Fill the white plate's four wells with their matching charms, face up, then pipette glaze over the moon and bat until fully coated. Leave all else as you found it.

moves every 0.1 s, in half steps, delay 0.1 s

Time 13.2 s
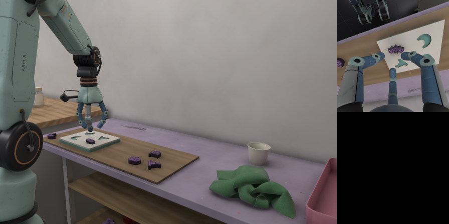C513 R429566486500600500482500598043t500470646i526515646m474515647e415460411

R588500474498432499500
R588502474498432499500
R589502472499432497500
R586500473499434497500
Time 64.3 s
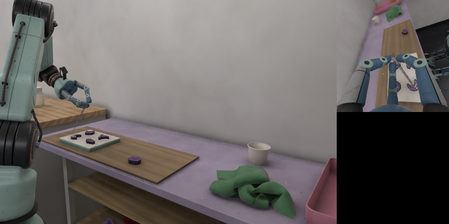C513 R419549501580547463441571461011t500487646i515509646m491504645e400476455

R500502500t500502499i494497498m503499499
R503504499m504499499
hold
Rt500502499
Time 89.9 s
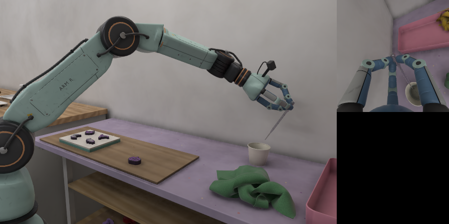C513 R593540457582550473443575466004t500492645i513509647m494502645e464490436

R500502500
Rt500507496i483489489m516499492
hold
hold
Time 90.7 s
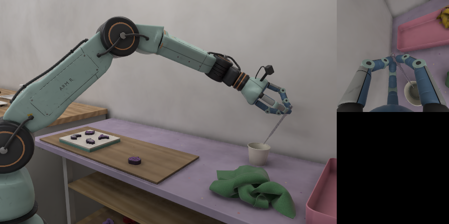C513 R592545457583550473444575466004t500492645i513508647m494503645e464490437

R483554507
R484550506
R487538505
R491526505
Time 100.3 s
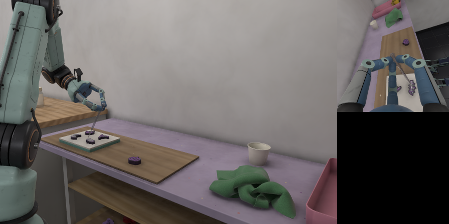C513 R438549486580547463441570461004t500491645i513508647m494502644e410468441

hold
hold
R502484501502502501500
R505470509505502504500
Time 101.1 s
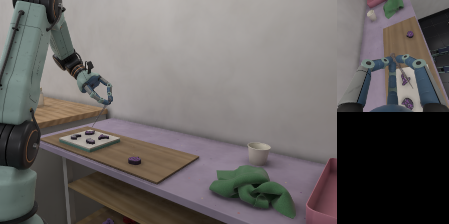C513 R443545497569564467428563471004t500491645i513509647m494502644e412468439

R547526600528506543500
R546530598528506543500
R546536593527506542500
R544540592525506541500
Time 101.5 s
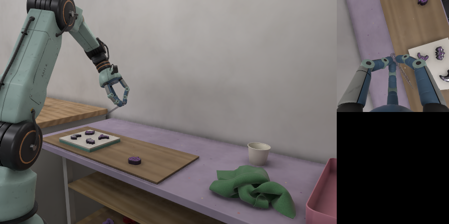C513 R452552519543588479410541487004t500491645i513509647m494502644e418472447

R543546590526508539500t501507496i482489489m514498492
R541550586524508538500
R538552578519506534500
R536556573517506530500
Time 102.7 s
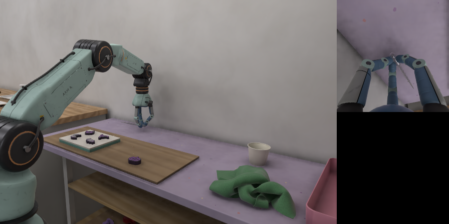C513 R468585553500600500400500502004t500491645i513508647m494502644e437502473

hold
R500502500
hold
hold
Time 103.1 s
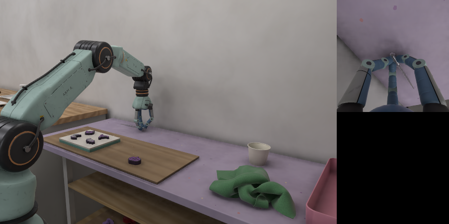C513 R468587553500600500400500502005t500491645i513508647m494502644e437503474

hold
Rt500503498i490494495m507500497
Rt500499500i499500500m501500500
Rt500498500i502501500m498501500
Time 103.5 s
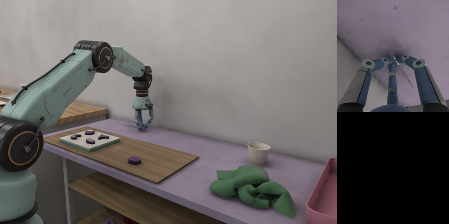C513 R468587553500600500400500502005t500491645i513509647m494502645e437503474

Rt500496500i503502500m497502500
Rt500489500i507504499m489508500
Rt500483501i510505498m484512501
Rt500487501i508504499
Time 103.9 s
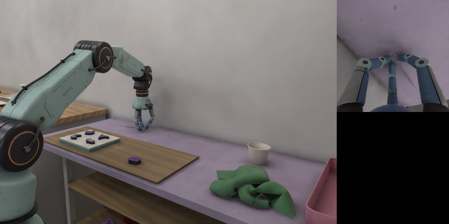C513 R468587553500600500400500502021t500482645i519512647m487506645e437503474

Rt500495501i502500500m493505501
Rm498501501
Ri498498500
hold
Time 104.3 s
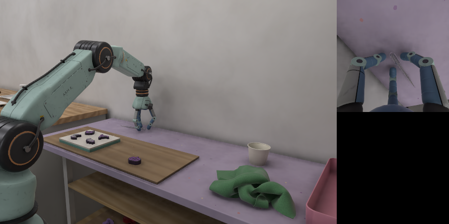C513 R468587553500600500400500502038t500474647i524514647m477513646e437503474

hold
R500494500i499500500
R500482500
R500466500
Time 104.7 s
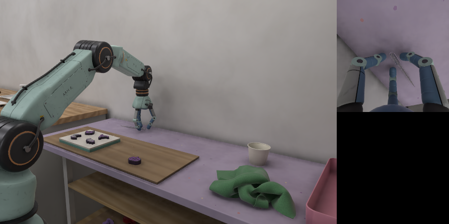C513 R468586553500600500400500502037t500474647i523513646m477513646e437503473

R498452499
R496444494503500499500
R495440487505500498500
R490438475512500494500
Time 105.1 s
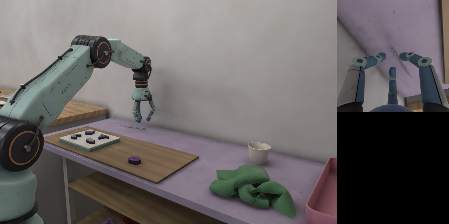C513 R467575553501600502400501502036t500474647i522513646m477513646e436499471

R482440458520500492500
R475442441528498489500
R471448431533498487500
R469454430534500485500
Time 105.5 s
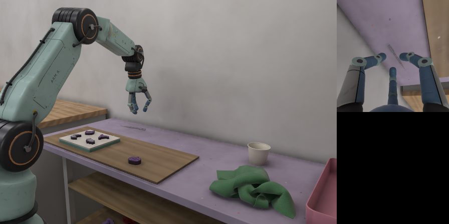C513 R463562543508598519400508502036t500474647i522513646m477513646e431481455

R471458431533500487500
R473466440528500489500
R480474455521500493500
R488486474512500494500
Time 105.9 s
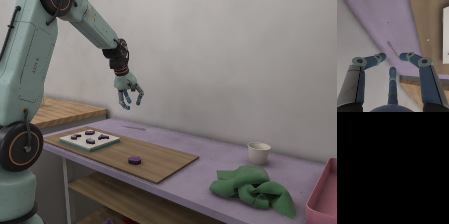C513 R458553530517589541402517505036t500474647i522513646m477513646e421465429

R496494489
R500498500500500500500
hold
R500502500
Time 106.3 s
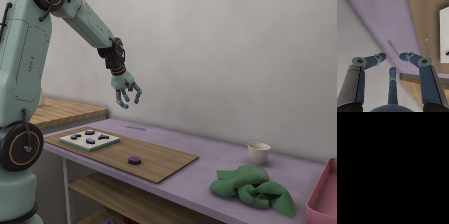C513 R457552528519588544402518506036t500474647i522513646m477513646e419463423

hold
hold
hold
hold
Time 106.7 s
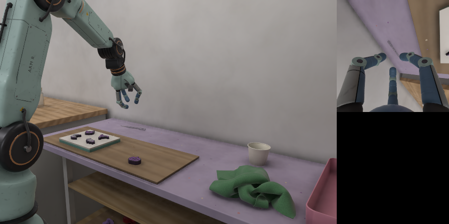C513 R457552528519588544402518506036t500474647i522513646m477513646e419463423

hold
hold
hold
hold
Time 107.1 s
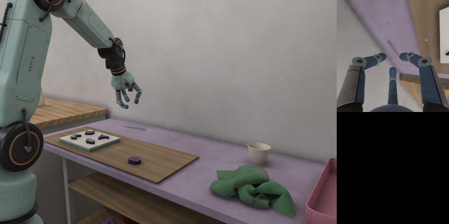C513 R457552528519588544402518506036t500474647i522513646m477513646e419463423

hold
hold
hold
hold
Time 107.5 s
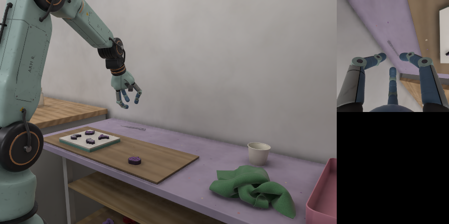C513 R457552528519588544402518506036t500474647i522513646m477513646e419463423

hold
hold
hold
hold
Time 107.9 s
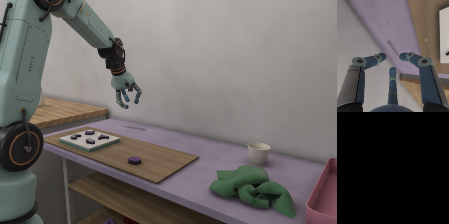C513 R457552528519588544402518506036t500474647i522513646m477513646e419463423

done
